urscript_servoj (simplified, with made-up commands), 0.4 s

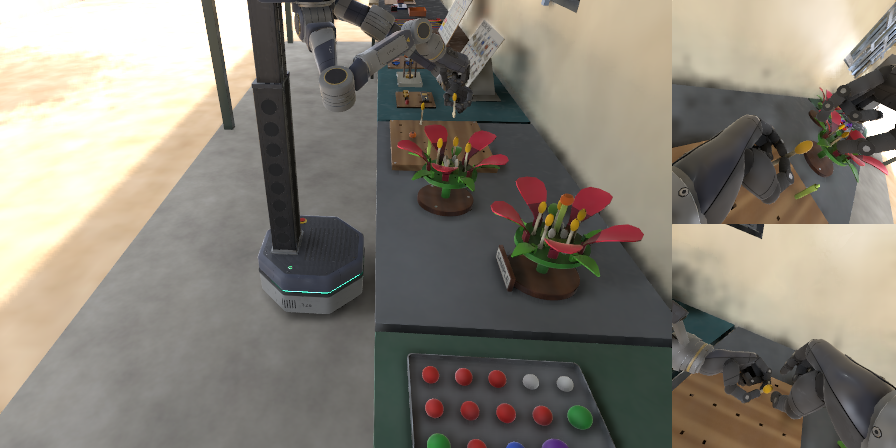R joints 67 69 -77 111 57 -62 46, 527 -204 1088, 16 33 -93, 99 -1 16, 16, tips 15 25 124, 15 70 126, 6 44 75, -9 41 66, -21 39 60. L joints -47 81 122 57 -24 -77 -39, 539 -185 1000, -40 -85 -35, -91 40 7, 0, tips 18 -37 106, 19 -53 108, 6 -45 64, -10 -42 57, -22 -41 52. Torso joints 648. Base. Camera 272 -1591 1519, -8 81 -58, 100 9 -2
right: servoj([1.1667, 1.1998, -1.3404, 1.9308, 0.9979, -1.0775, 0.8005])
right: rq_move(212)
right: set_thumb([0.015, 0.025, 0.124])
right: set_index([0.015, 0.070, 0.126])
right: set_middle([0.006, 0.044, 0.075])
right: set_ring([-0.009, 0.041, 0.066])
right: set_little([-0.021, 0.039, 0.060])
left: servoj([-0.8219, 1.4095, 2.1352, 0.9988, -0.4198, -1.3393, -0.6804])
left: rq_move(255)
left: set_thumb([0.018, -0.037, 0.106])
left: set_index([0.019, -0.053, 0.108])
left: set_middle([0.006, -0.045, 0.064])
left: set_ring([-0.010, -0.042, 0.057])
left: set_little([-0.022, -0.041, 0.052])
set_torso([0.648])
set_base([0.000, 0.000, 0.0000])

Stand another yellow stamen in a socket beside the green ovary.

right: servoj([1.1440, 1.2057, -1.3536, 1.9284, 0.9701, -1.0961, 0.8180])
right: set_middle([0.006, 0.043, 0.074])
right: set_little([-0.021, 0.039, 0.059])
left: servoj([-0.8210, 1.4089, 2.1351, 0.9982, -0.4201, -1.3396, -0.6801])
left: rq_move(254)
left: set_thumb([0.018, -0.041, 0.104])
left: set_index([0.020, -0.049, 0.106])
left: set_middle([0.006, -0.045, 0.065])
left: set_ring([-0.011, -0.042, 0.057])
left: set_little([-0.021, -0.041, 0.052])
set_base([0.000, 0.000, 0.0001])
